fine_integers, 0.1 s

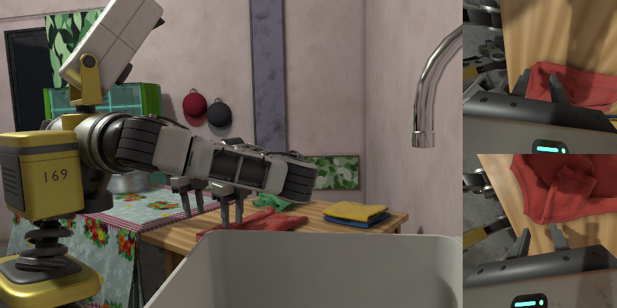R 390 -93 83, 5 11 -99, 100 -4 5, 40. L 390 75 82, 4 -11 -99, 100 -3 5, 39. Base. Camera -324 -832 400, 69 71 -12, 71 -70 -5
39025,-9260,8330,-22212,-21484,-1807,4005,38970,7492,8158,21819,21065,-642,3874,0,0,0

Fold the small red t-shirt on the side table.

38951,-9187,7824,-22184,-21509,-1797,4005,38930,6126,7800,21840,21081,-589,4021,-1,-2,-1
